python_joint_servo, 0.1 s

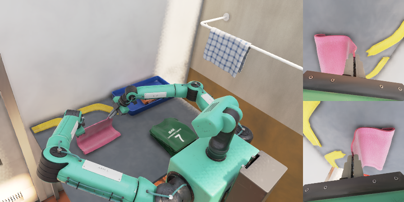R joints 91 21 -94 78 -90 52 -37, 739 28 113, 33 47 -82, -93 0 -37, 3. L joints 113 41 -125 87 -75 48 -52, 733 251 110, 35 -21 -91, 93 1 36, 3. Torso joints 537. Base. Camera -193 639 1100, 56 -57 -61, -66 -75 9
right.servo_j([1.594, 0.359, -1.634, 1.367, -1.574, 0.913, -0.643])
right.gripper.move(0.003)
left.servo_j([1.968, 0.711, -2.175, 1.520, -1.317, 0.846, -0.901])
left.gripper.move(0.003)
torso.move(0.537)
base.move(0.000, 0.000, 0.000)

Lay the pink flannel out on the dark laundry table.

right.servo_j([1.599, 0.401, -1.690, 1.503, -1.736, 0.837, -0.505])
right.gripper.move(0.000)
left.servo_j([1.966, 0.775, -2.179, 1.669, -1.549, 0.782, -0.718])
left.gripper.move(0.000)
